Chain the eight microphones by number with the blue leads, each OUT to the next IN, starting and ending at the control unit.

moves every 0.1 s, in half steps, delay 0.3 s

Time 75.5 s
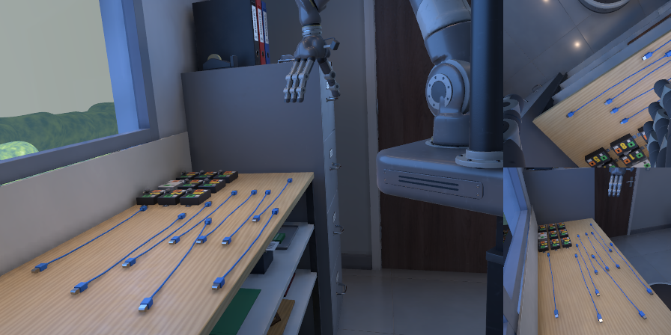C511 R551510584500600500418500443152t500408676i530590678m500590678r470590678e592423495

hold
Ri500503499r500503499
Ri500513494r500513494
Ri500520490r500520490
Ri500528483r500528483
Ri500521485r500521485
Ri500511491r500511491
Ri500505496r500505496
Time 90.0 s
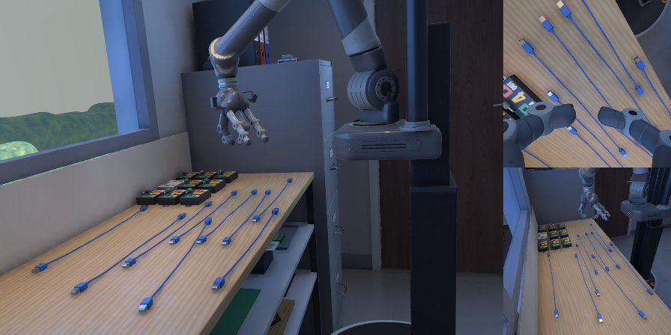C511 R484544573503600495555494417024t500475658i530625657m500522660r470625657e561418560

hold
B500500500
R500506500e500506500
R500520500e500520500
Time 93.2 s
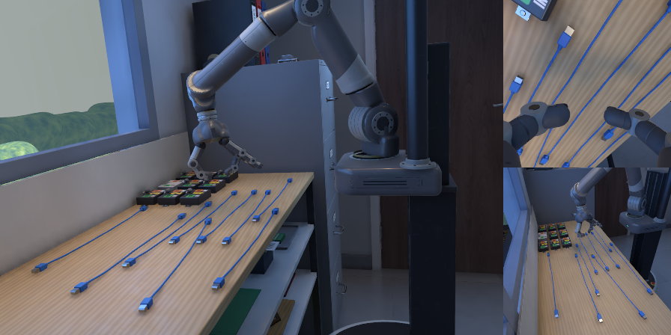C511 R467567564512599491587494550038t500468658i530625657m500529660r470625657e545450561

R461500482496410494500
R461500482496408494500
R463502482497410492500e461534476
R463504482499410492500e467536446
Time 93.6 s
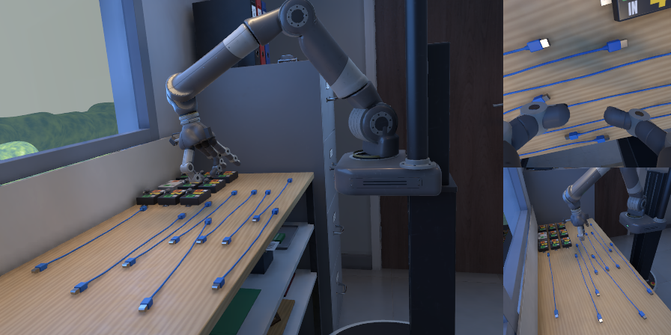C511 R458567560521598500532493594038t500468658i530625657m500529660r470625657e534457561

R461506480501408492500e477536422
R461514478502408494500e483536415
R463528480504410494500e489534427
R465546482506410496500e494532432
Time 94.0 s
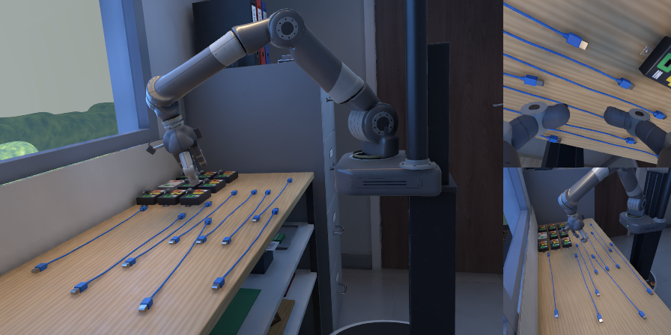C511 R450568557524596513471495596038t500468658i530625657m500529660r470625657e526465550

R465558484506414496500e498532434
R471558484506430498500e502530442
R479552489506448500500e505524450
R488536495504468502500e506516464
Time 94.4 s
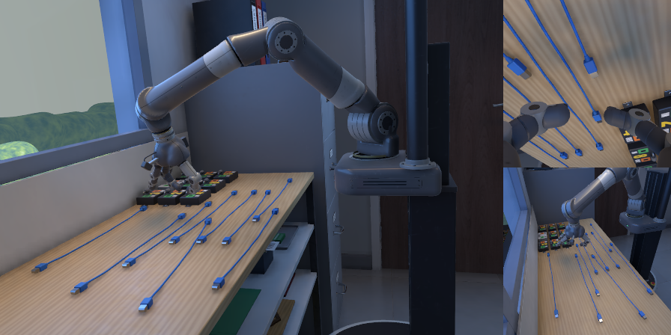C511 R441578553512594531413495549038t500468658i530625657m500529660r470625657e523473535

R494520498500486502500e505508478
R500510502500496502500
hold
R500500500
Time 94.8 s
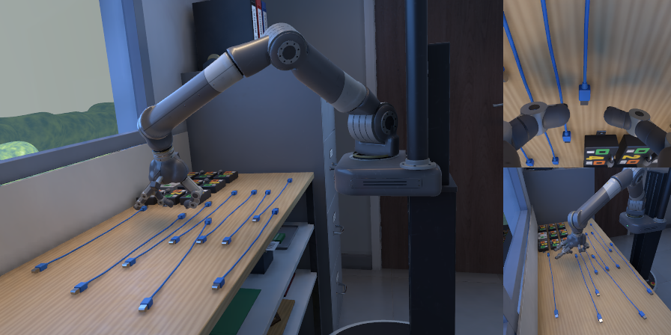C511 R438585551506594534405495530038t500468658i530625657m500529660r470625657e524477527

hold
R500502500t500507500m500496500
R502510500t500508500m500495500
R502520500m500495500e497512488
R500528500t500503500m500495500e497522478
